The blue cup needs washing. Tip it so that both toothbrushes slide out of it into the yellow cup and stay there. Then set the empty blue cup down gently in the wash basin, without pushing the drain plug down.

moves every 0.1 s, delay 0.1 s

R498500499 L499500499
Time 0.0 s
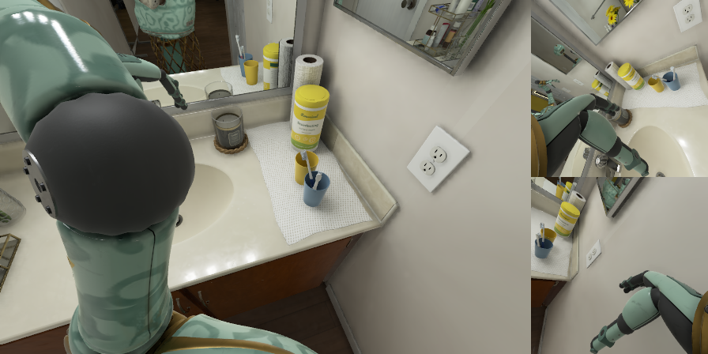C551 R592545264500600500546500589081t513490603i518589604m503590605e591541207 L458556325500600500454500411081t513510603i518411604m503411605e482522268

L499501500
L502502502501502499500
L508503505502506498500
L515505508503509497500
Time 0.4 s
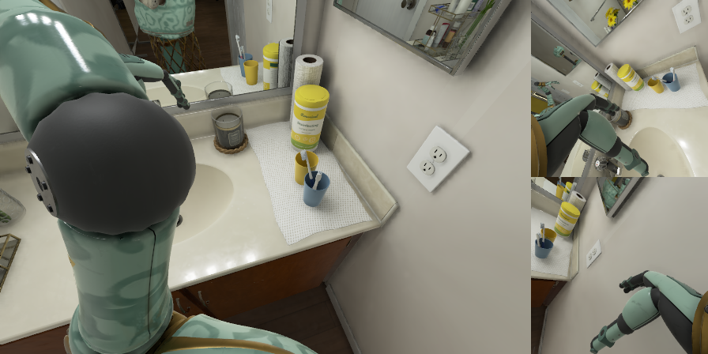C551 R592545264500600500546500589081t513490603i518589604m503590605e591541207 L460556326500600501451501413081t513510603i518411604m503411605e482522268

L522507512504512496500
L528508514505515494500
L535509515507517492500
L541510514508519490500
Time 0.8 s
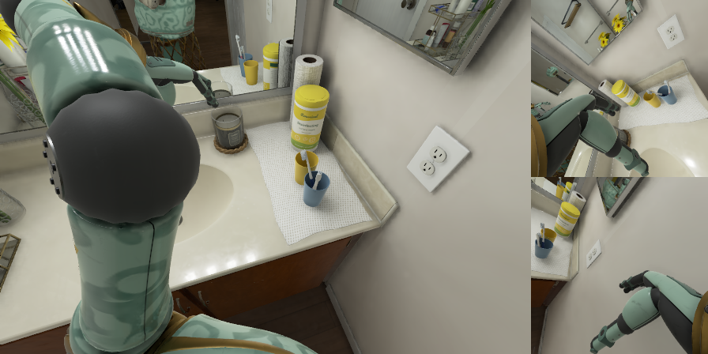C551 R592545264500600500546500589081t513490603i518589604m503590605e591541207 L471559331508599506435510424081t513510603i518411604m503411605e482523270

L548510513509521488500
L553510511511521485500
L558508508512520482500
L561506504512519480500
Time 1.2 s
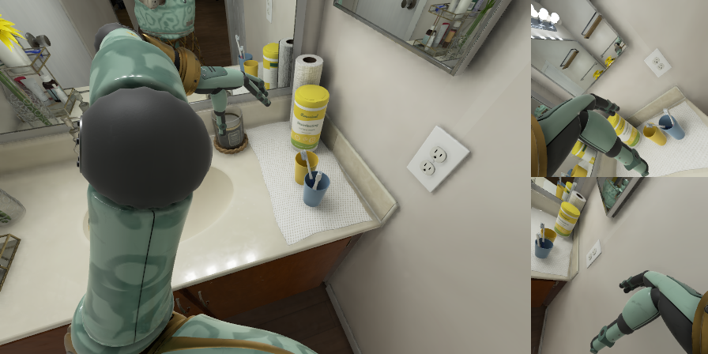C551 R592545264500600500546500589081t513490603i518589604m503590605e591541207 L494563338530594515420534450081t513510603i518411604m503410605e483524273

L562504500512517477500
L562502497512514475500e502507513
L560499494511510473500e502507512
L556496491508505472500e503508512
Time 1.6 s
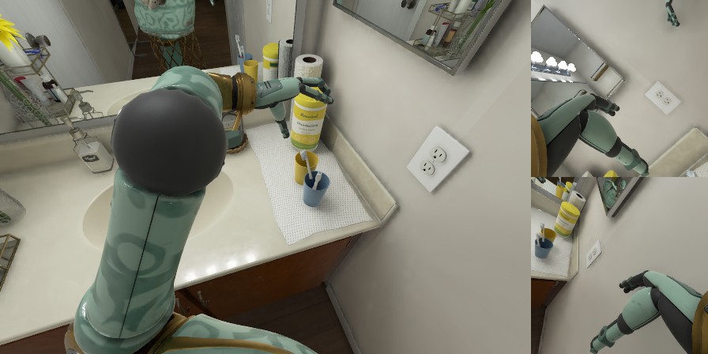C551 R592545264500600500546500589081t513490603i518589604m503590605e591541206 L523564338564575520429567478081t513510603i518411604m503410605e484527277

L552494489506500472500e504508511
L546494488503496473500e504509511
L540495487499492475500e505509511
L534499487494488478500e505509510
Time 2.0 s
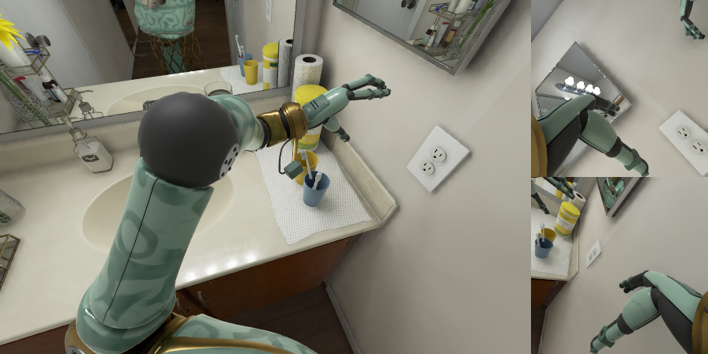C551 R592545264500600500546500589081t513490603i518589604m503590605e591541206 L547561334587542526461591483081t513510603i518411604m503410605e486529281

L529503487490485483500e504509510
L523511490490481492500e504509509
L516522496493478504500e505509509
L510531497495478515500e505510508
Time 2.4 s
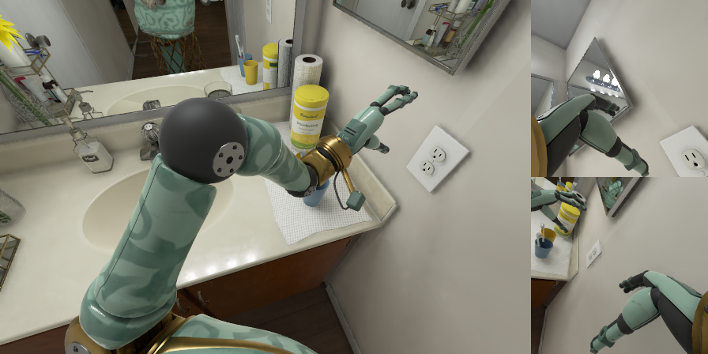C551 R592545264500600500546500589081t513490603i518589604m503590605e591541207 L559564331584530545486593465081t513510603i518411604m503410605e487533284

L506536493495481521500e504509507
L504538486493487525500e503508507
L503539478490492527500e503507507
L499534478483491519500e504509507
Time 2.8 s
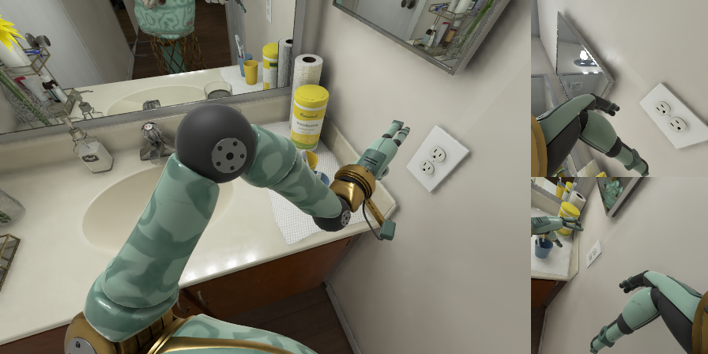C551 R592545264500600500546500589081t513490603i518589604m503590605e591541207 L562581327557558558468581451081t513510603i518411604m503410605e488536287

L490521494474479496500
L479509513471466474500e505512508
L472504520474460466500e505511507
L468505518479459467500e505511505
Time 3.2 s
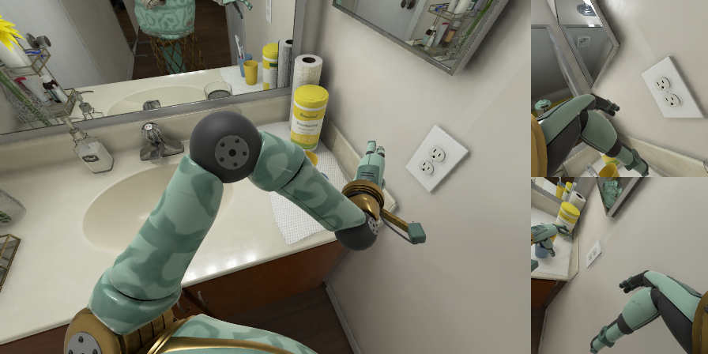C551 R592545264500600500546500589081t513490603i518589604m503590605e591541207 L556589327548572550502556417081t513510603i518411604m503410605e490540291

L467507513484461470500e506511504
L468507508489463475500e506510504
L469507503492466479500e506509503
R499500499 L472507500494470483500
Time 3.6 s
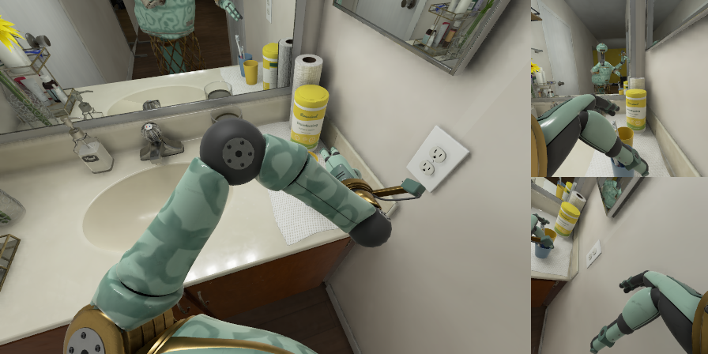C551 R592545264500600500546500589081t513490603i518589604m503590605e591541206 L543592331545564562566523429081t513510603i518411604m503410605e491544293

L475506498496475487500
L478505497497479490500
L482504496498483492500
L487503496499487495500
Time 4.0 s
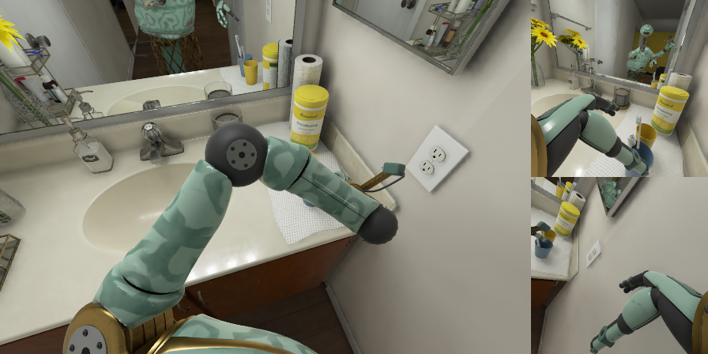C551 R592545264500600500546500589081t513490603i518589604m503590605e591541207 L533595331533561572590504456081t513510603i518411604m503410605e492546294

L492501497500492497500
L496500498500496499500
hold
L498500500
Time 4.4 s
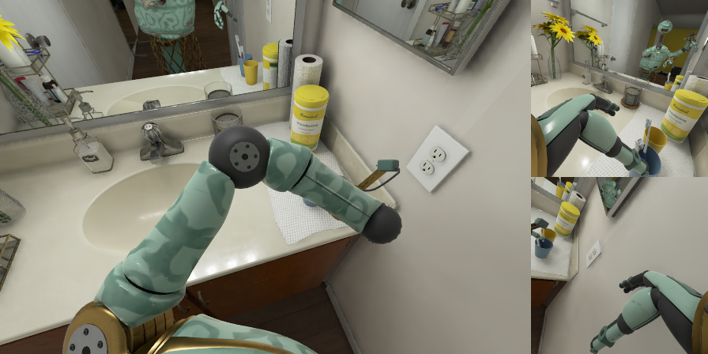C551 R592545264500600500546500589081t513490603i518589604m503590605e591541207 L530595330527560575594500466081t513510603i518411604m503410605e493547294

hold
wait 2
L498500499
L497500499
hold
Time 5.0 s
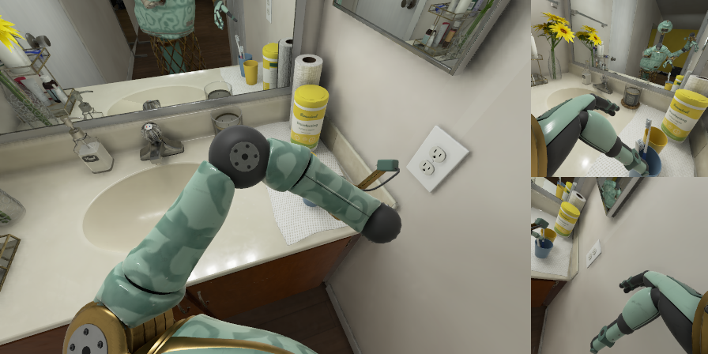C551 R592545264500600500546500589081t513490603i518589604m503590605e591541207 L530595330527560575594500466081t513510603i518411604m503410605e493547294

L497500499
hold
hold
hold
R498503499e500504501 L499503499e501505500
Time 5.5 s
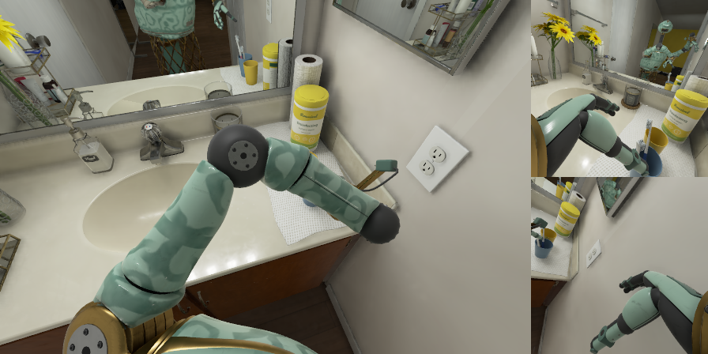C551 R592545264500600500546500589081t513490603i518589604m503590605e591541207 L530595330527560575594500466081t513510603i518411604m503410605e492547294

R498510499e500511501 L499510499e501512500
R498517499e500518502 L498517499e501518500
R498522500e501522501 L498522500e502523500
R498527500e503525500 L498527500e503525501
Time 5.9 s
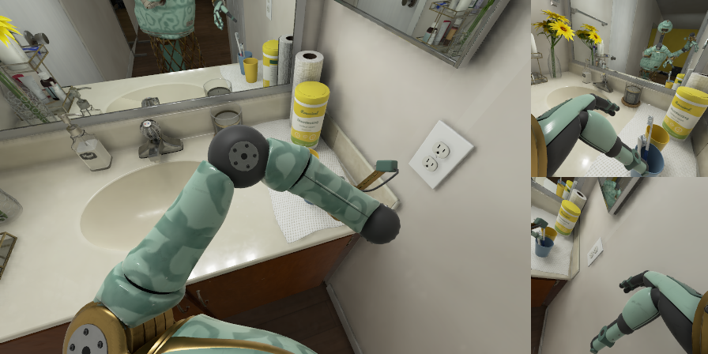C551 R592546264500600500546500589081t513490603i518589604m503590605e591541207 L530595330527560575594500466081t513510603i518411604m503410605e492547294

R498524499e502523500 L498525499e502524501
R499520499e500521501 L498520499e501522500
R498520499e500521501 L498520499e501522500
R498520499e501521501 L498521499e501522500
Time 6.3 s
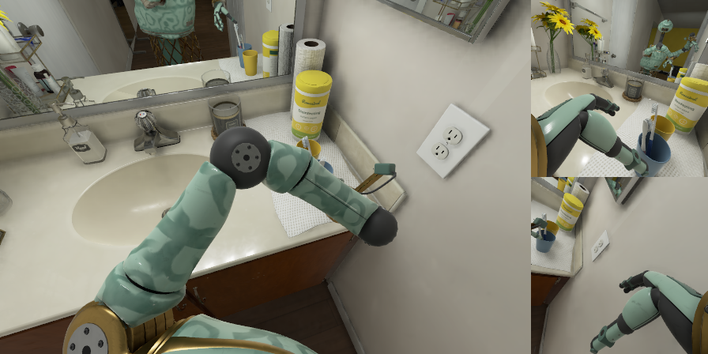C551 R592547264500600500546500589081t513490603i518589604m503590605e591542206 L530597330527560575594500466081t513510603i518411604m503410605e493548294

R498519500e501520502 L498520500e501521500
R498519500e500520502 L499518500e501521500
R498520499e500521501 L499519499e501522500
R498520499e500521501 L498520499e501522500
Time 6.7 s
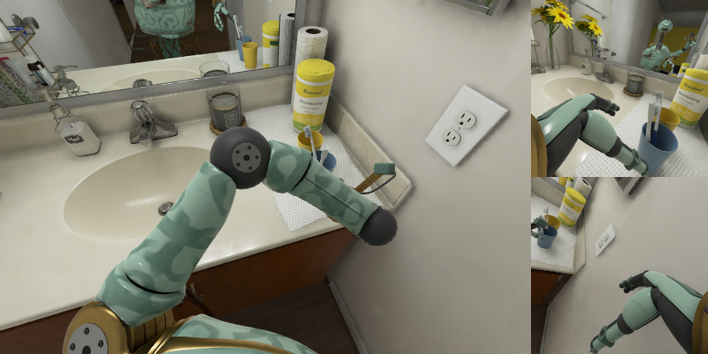C551 R592547264500600500546500589081t513490603i518589604m503590605e592542206 L530597330527560575594500466081t513510603i518411604m503410605e493548295

R498518499e500520502 L498519499e501521500
R498514500e499517504 L498514500e500518499
R499508500e498511504 L498508500e500512499
hold
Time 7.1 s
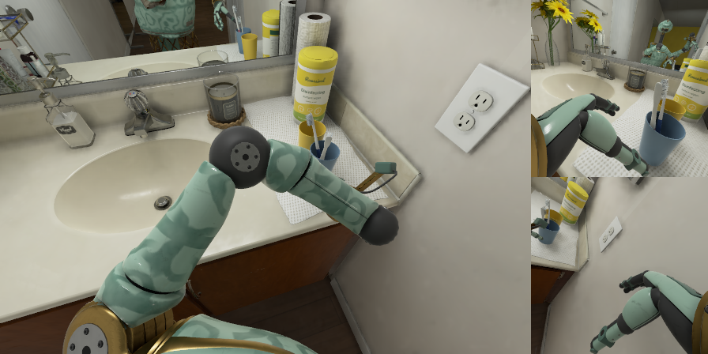C551 R592546264500600500546500589081t513490603i518589604m503590605e591542207 L530596330527560575594500466081t513510603i518411604m503410605e492547294

L499500499
R498500499
hold
hold
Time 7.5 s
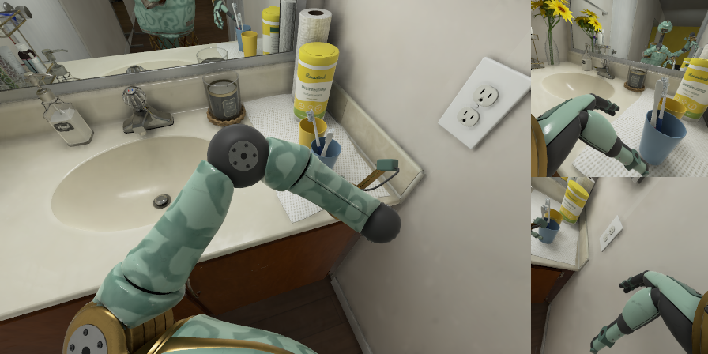C551 R592545264500600500546500589081t513490603i518589604m503590605e591541207 L530595330527560575594500466081t513510603i518411604m503410605e493547294

L500501504500499500500
L503502510500497500500e508503496
L506504517500497499500e511506495
L509506523500497499500
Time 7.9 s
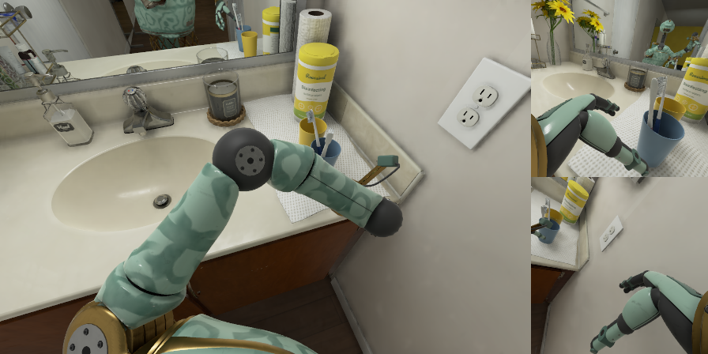C551 R592545264500600500546500589081t513490603i518589604m503590605e591541207 L531596333525560576595500469081t513510603i518411604m503410605e494547294

L508509526
L507510526
L506508524
L505506521t500499500i500501500m500501500
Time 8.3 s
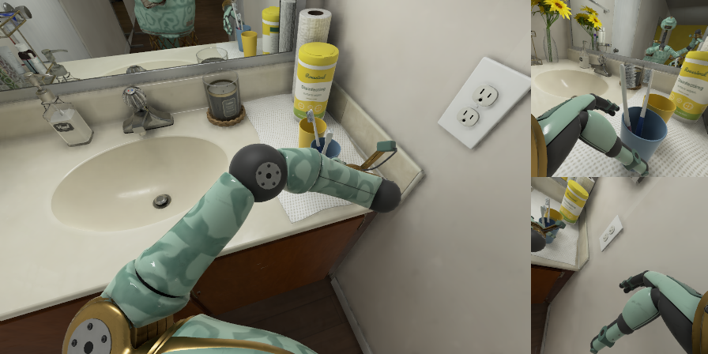C551 R592545264500600500546500589081t513490603i518589604m503590605e591541207 L535599345523561576596500471081t513510603i518411604m503410605e498554294

L503504516t500495501i500505501m500505500
L502502511t500496501i500507501
L500501506t500492501i500507501m500505500
Li500505500m500505500
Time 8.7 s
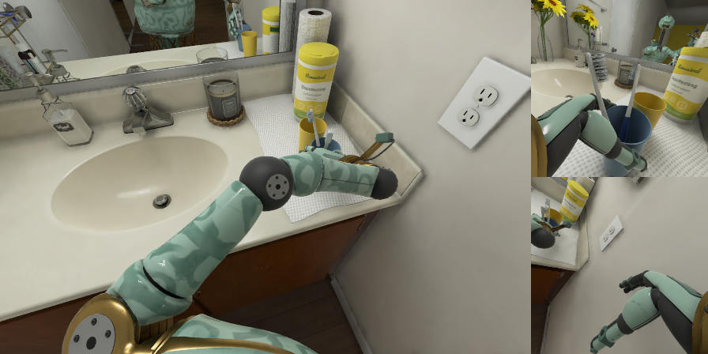C551 R592545264500600500546500589081t513490603i518589604m503590605e591541207 L537601352523560576596500471078t513506604i518417605m504415605e500559294

L498500499i500505500m500505500
Lt500502500i500499500m500505500
Lm500505500
Lm500505500
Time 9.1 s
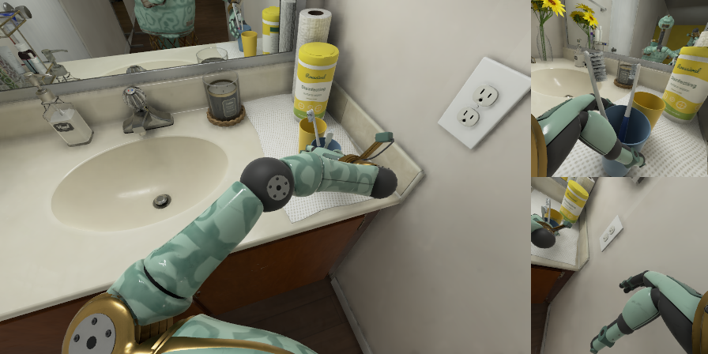C551 R592545264500600500546500589081t513490603i518589604m503590605e591541207 L537601352523560576596500471071t513504605i518419605m504421605e500560294

Lm500505500
L497496499500500501500t500494501i500503500m500501500
L496491498499501502500t500488502i500507501m500501500
L489486497497504506500t500483502i500509501m500503500
L479483495494508512500t500487501m500505500
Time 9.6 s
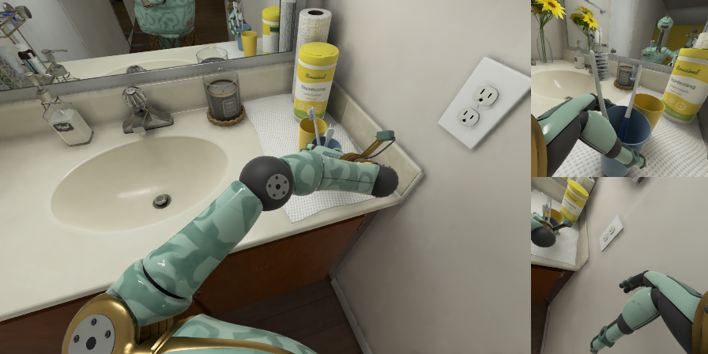C551 R592545264500600500546500589081t513490603i518589604m503590605e591541207 L537599352523561576595501470068t513502605i518421606m503422605e500558294

L473482494492511517500i500508501m500507500
L472483495492512519500
L473484499492512521500e478484505
L476486502493512522500
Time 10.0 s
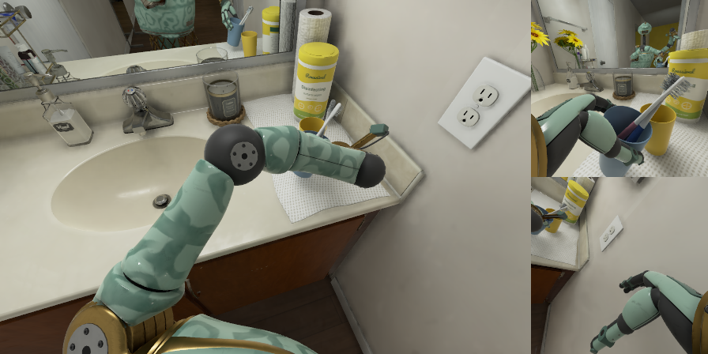C551 R592545264500600500546500589081t513490603i518589604m503590605e591541207 L527592349518574565587518455065t512500605i518422606m503423605e490547296

L478487506494512521500
L480488509496512521500
L481488512497512522500
L483489514498512523500
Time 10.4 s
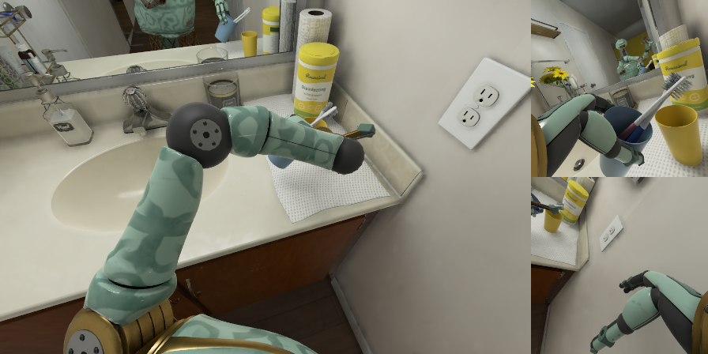C551 R592545264500600500546500589081t513490603i518589604m503590605e591541206 L518587352504583556567539437065t512501605i518423606m503423606e481541297

L485491517502512522500
L487492521505512521500
L489494523509512520500
L491495524512512519500
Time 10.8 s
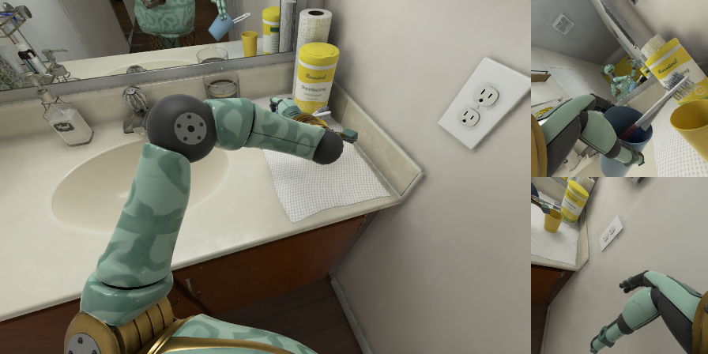C551 R592545264500600500546500589081t513490603i518589604m503590605e591541206 L511583360486580558538558428065t512501605i518423606m503423606e478539297

L492496526514511518500
L493497529516511516500
L495498531517511514500
L496499531518511513500
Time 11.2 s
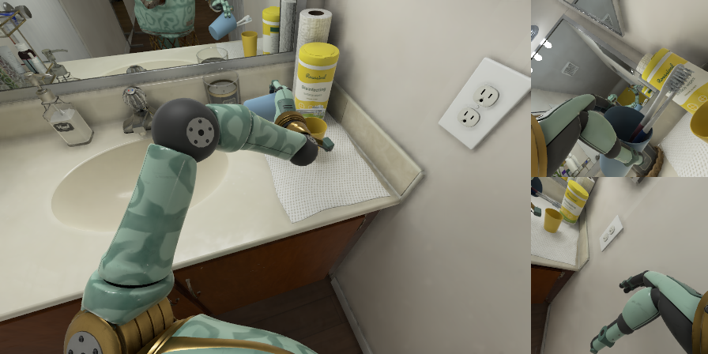C551 R592545264500600500546500589081t513490603i518589604m503590605e591541206 L507580372477561576507579439065t512501605i518423606m503423606e478542299

L497500527516510511500
L497500520512508508500
L497500512508505504500
hold
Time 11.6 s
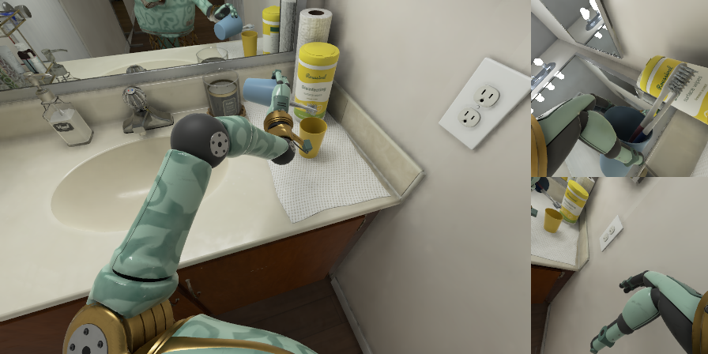C551 R592545264500600500546500589081t513490603i518589604m503590605e591541206 L507579385480539590485590458065t513501605i518423606m503423606e479550303

L498499499501500500500
hold
hold
Lt501488501i499506500m500504499
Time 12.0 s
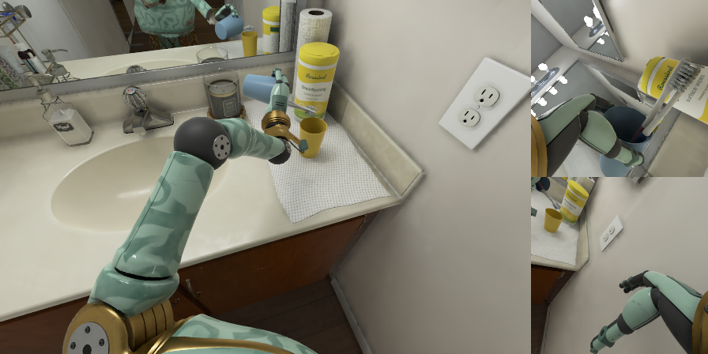C551 R592545264500600500546500589081t513490603i518589604m503590605e591541206 L506579386481535592483591462065t513501605i518423606m503423606e479551304

hold
L499501498500501501500
L500504496501503502500
L502506494502504503500
